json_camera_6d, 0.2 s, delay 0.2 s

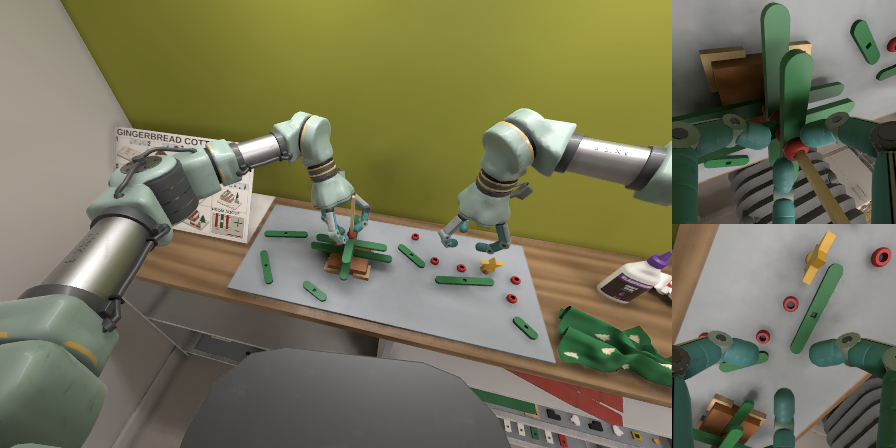R 276 38 590, 1 69 72, -19 71 -68, 44, tips 0 -30 133, 26 15 133, -26 15 133. L 29 27 633, 35 85 40, 92 -40 5, 27, tips 0 23 132, 17 -10 131, -19 -12 132. Base. Camera 567, 0 -69 -72
{"right": {"position": [0.276, 0.038, 0.590], "rotation": [0.982, 0.135, -0.136, -0.191, 0.712, -0.676], "gripper": 0.044, "thumb": [0.000, -0.030, 0.133], "index": [0.026, 0.015, 0.133], "middle": [-0.026, 0.015, 0.133]}, "left": {"position": [0.029, 0.027, 0.633], "rotation": [-0.200, -0.350, 0.915, 0.917, -0.397, 0.048], "gripper": 0.027, "thumb": [0.000, 0.023, 0.132], "index": [0.017, -0.010, 0.131], "middle": [-0.019, -0.012, 0.132]}, "base": [0.000, 0.000, 0.000]}

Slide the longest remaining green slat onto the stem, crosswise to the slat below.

{"right": {"position": [0.258, 0.117, 0.613], "rotation": [0.982, 0.137, -0.134, -0.191, 0.710, -0.678], "gripper": 0.044, "thumb": [0.000, -0.030, 0.133], "index": [0.026, 0.015, 0.133], "middle": [-0.026, 0.015, 0.133]}, "left": {"position": [-0.006, -0.013, 0.626], "rotation": [0.094, -0.436, 0.895, 0.978, -0.126, -0.164], "gripper": 0.042, "thumb": [0.000, 0.029, 0.132], "index": [0.025, -0.015, 0.132], "middle": [-0.026, -0.015, 0.133]}, "base": [0.000, 0.000, 0.000]}
